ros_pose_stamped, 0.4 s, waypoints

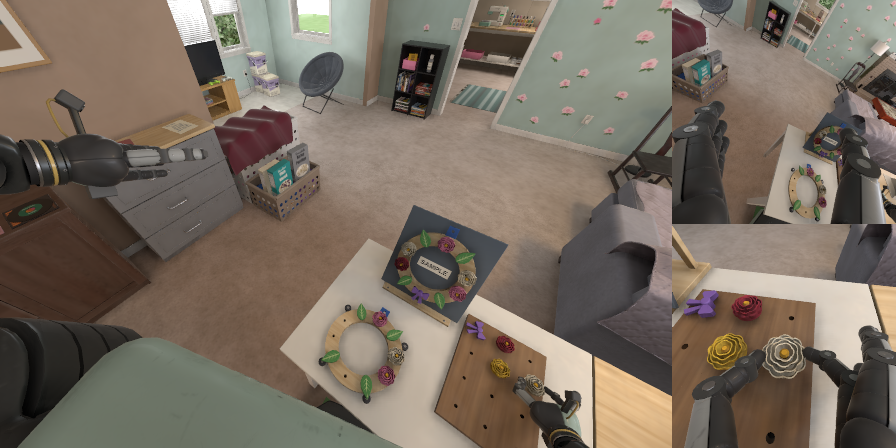R 426 -461 58, 79 -9 -60, -6 -100 6, 41, tips 0 -30 144, 23 87 140, 0 29 146, -23 89 140. L 396 446 617, 88 -21 -43, -6 -94 34, 126, tips 0 76 145, 23 -74 147, 0 -74 147, -23 -74 147. Base. Camera 126 27 861, 64 23 -73, 34 -94 0
right_pose: {position: {x: 0.4264, y: -0.4611, z: 0.0580}, orientation: {x: 0.895, y: -0.013, z: 0.444, w: 0.041}}
right_gripper: {position: 0.0414}
right_thumb: {thumb_x: 0.0000, thumb_y: -0.0300, thumb_z: 0.1441}
right_index: {index_x: 0.0230, index_y: 0.0870, index_z: 0.1405}
right_middle: {middle_x: 0.0000, middle_y: 0.0290, middle_z: 0.1459}
right_ring: {ring_x: -0.0230, ring_y: 0.0893, ring_z: 0.1396}
left_pose: {position: {x: 0.3956, y: 0.4463, z: 0.6168}, orientation: {x: 0.842, y: 0.063, z: 0.510, w: 0.164}}
left_gripper: {position: 0.1261}
left_thumb: {thumb_x: 0.0000, thumb_y: 0.0757, thumb_z: 0.1449}
left_index: {index_x: 0.0230, index_y: -0.0741, index_z: 0.1465}
left_middle: {middle_x: 0.0000, middle_y: -0.0741, middle_z: 0.1465}
left_ring: {ring_x: -0.0230, ring_y: -0.0741, ring_z: 0.1465}
base: {forward: 0.0000, left: 0.0000, turn_left: 0.000}

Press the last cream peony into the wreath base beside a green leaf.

right_pose: {position: {x: 0.4257, y: -0.4294, z: 0.0880}, orientation: {x: 0.896, y: -0.015, z: 0.443, w: 0.037}}
right_gripper: {position: 0.0269}
right_thumb: {thumb_x: 0.0000, thumb_y: 0.0026, thumb_z: 0.1312}
right_index: {index_x: 0.0230, index_y: 0.0800, index_z: 0.1445}
right_middle: {middle_x: 0.0000, middle_y: -0.0191, middle_z: 0.1209}
right_ring: {ring_x: -0.0230, ring_y: 0.0850, ring_z: 0.1418}
left_pose: {position: {x: 0.3956, y: 0.4463, z: 0.6168}, orientation: {x: 0.842, y: 0.063, z: 0.511, w: 0.164}}
base: {forward: 0.0002, left: 0.0000, turn_left: 0.000}
